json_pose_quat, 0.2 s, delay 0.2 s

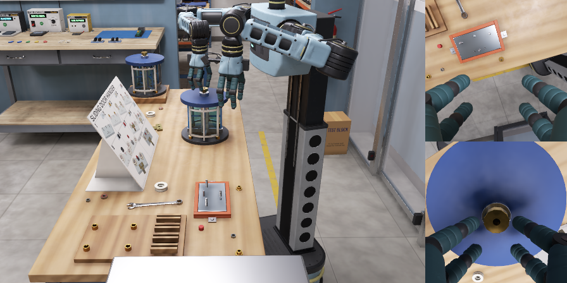R 341 -54 216, 0 0 -100, 68 73 0, 35, tips 18 -26 131, 19 26 131, -19 25 131, -19 -25 131. L 363 409 321, 1 -1 -100, -55 -84 0, 56, tips 19 36 131, 19 -37 131, -19 -36 131, -19 36 131. Base. Camera 732 1530 755, -24 -87 -44, -96 27 -1
{"right": {"position": [0.341, -0.054, 0.216], "rotation": [0.002, -0.365, -0.931, -0.002], "gripper": 0.035, "thumb": [0.018, -0.026, 0.131], "index": [0.019, 0.026, 0.131], "middle": [-0.019, 0.025, 0.131], "ring": [-0.019, -0.025, 0.131]}, "left": {"position": [0.363, 0.409, 0.321], "rotation": [0.003, 0.959, -0.285, 0.007], "gripper": 0.056, "thumb": [0.019, 0.036, 0.131], "index": [0.019, -0.037, 0.131], "middle": [-0.019, -0.036, 0.131], "ring": [-0.019, 0.036, 0.131]}, "base": [0.000, 0.000, 0.000]}

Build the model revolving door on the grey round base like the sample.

{"right": {"position": [0.342, -0.051, 0.215], "rotation": [0.002, -0.284, -0.959, -0.001]}, "left": {"ring": [-0.019, 0.036, 0.132]}}
